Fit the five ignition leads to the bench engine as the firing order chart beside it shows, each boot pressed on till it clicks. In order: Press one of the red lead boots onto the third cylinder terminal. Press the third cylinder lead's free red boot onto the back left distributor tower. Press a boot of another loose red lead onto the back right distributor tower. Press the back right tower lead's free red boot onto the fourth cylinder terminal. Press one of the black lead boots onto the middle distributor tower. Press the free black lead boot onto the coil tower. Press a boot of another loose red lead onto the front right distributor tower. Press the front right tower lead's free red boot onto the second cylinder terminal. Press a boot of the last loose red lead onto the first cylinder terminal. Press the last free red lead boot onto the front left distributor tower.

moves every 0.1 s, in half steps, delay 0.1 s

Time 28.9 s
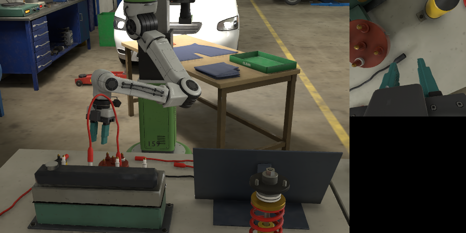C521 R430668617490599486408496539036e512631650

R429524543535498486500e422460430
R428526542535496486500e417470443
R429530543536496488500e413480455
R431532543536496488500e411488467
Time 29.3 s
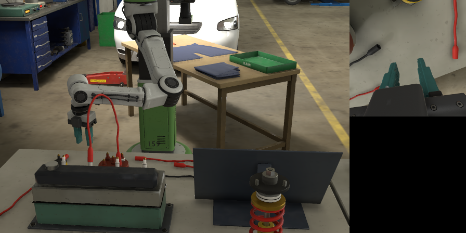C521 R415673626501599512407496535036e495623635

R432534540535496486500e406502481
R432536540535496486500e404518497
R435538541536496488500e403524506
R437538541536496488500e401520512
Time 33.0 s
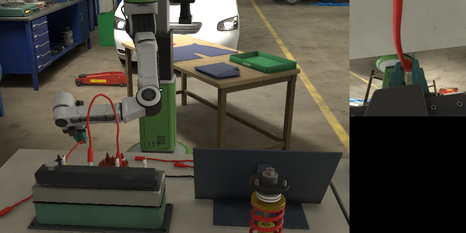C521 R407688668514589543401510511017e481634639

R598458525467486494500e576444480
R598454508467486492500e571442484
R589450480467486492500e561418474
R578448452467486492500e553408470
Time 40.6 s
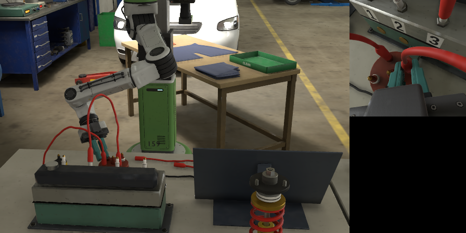C521 R441671589539570440416500446017e492593621

R498500501503500501508
hold
hold
hold
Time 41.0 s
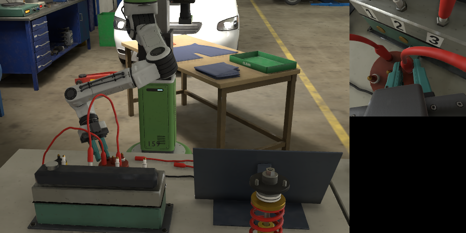C521 R440671589538571441416501446025e493593621

hold
hold
hold
hold
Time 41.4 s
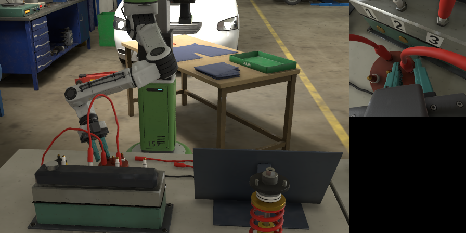C521 R440671589538571441416501446025e493593621

hold
hold
hold
hold
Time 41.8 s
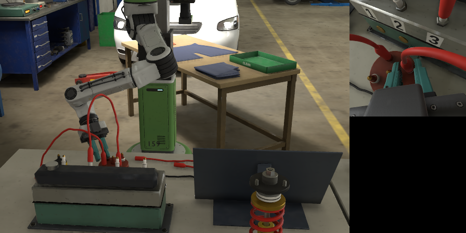C521 R440671589538571441416501446025e493593621

hold
hold
hold
R499494507
R494488517
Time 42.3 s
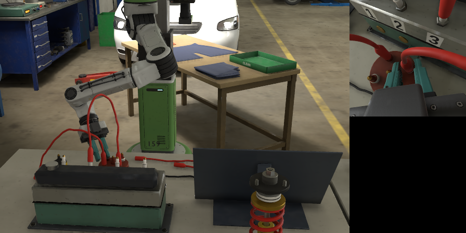C521 R440671589538571441416501446025e493593621

R486476534501500502500
R474468549504500505511e490490496
R460466561507498508500e472480490
R443472568509496512500e453474484
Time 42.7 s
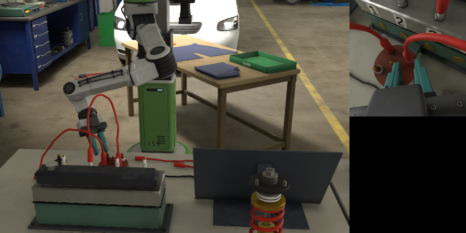C521 R438667596537572442416500446025e492591621

R425482571512494514500e431474483
R414494569515494516500e430496487
R403504560516494517500e427518495
R400512553516494517500
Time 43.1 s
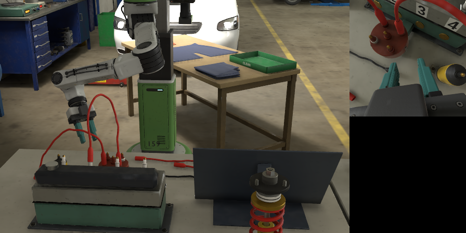C521 R423663610531580449418496443036e479588618

R396522542516494517500
R394532532514494518500e431546510
R395542518513494516500e432540512
R397548507513494516500e437538515
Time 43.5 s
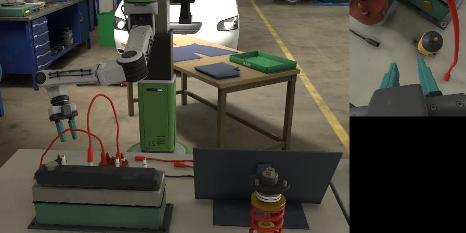C521 R402667620523589460421493439036e465596619

R401554494516494517500e445542518
R404558487514496518500e452554526
R417560481513496516500
R434560479510496515500
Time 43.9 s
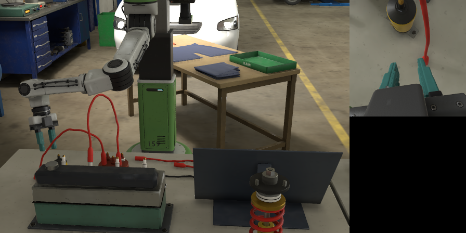C521 R381678620514594470425491434036e452605623

R458546480507498512500
R478532487503500507500
R493516494501500504500
R499506498
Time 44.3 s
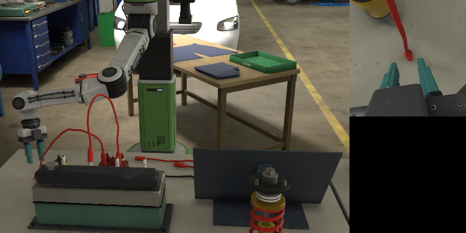C521 R370688617508597477427489432036e447612627

hold
hold
R499512498
R500528494
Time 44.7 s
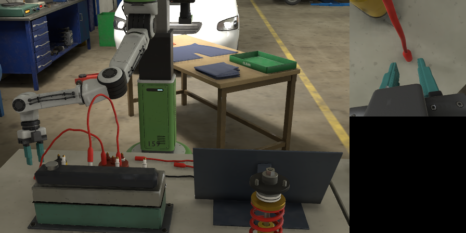C521 R370689616507597477427489432036e447613628

R501544491
R504550490499500503500e499518509
R505540491
R503524492500500500464
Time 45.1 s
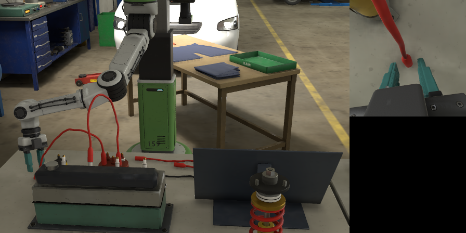C521 R370697615506597477427489432036e446616629

R500512496
R500506500
hold
hold
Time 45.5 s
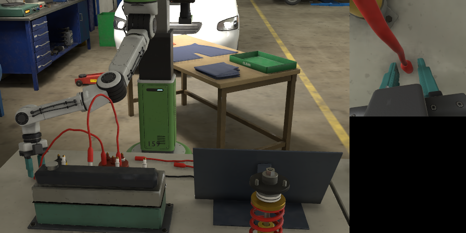C521 R371700614507597477427489432032e446617630

hold
hold
hold
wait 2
R500488500498500501500
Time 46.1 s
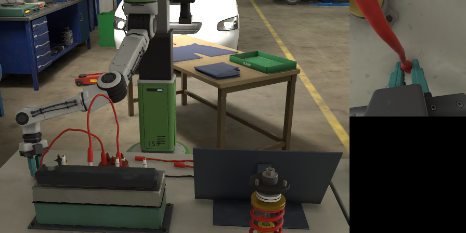C521 R371700614506597477427489432017e446618630

R501474497495502498500
R509450490489508494500
R515434483484514491500
R527422472478518487500e516442470
